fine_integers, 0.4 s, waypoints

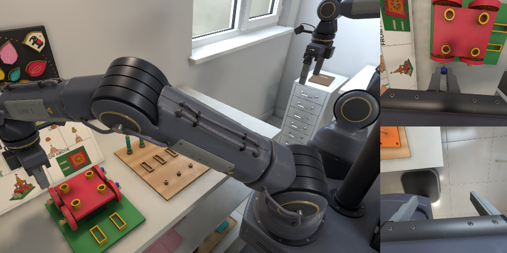R 252 -318 263, 0 0 -100, 0 -100 0, 110. L 532 535 131, 0 -1 -100, -100 -1 0, 11. Base. Camera -23 580 600, 57 -59 -57, -71 -71 3
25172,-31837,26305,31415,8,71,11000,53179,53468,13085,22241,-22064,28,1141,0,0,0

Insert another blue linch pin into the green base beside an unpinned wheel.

25148,-31852,26306,31419,9,63,11000,53461,54241,9417,22310,-22119,-12,0,-10,2,3
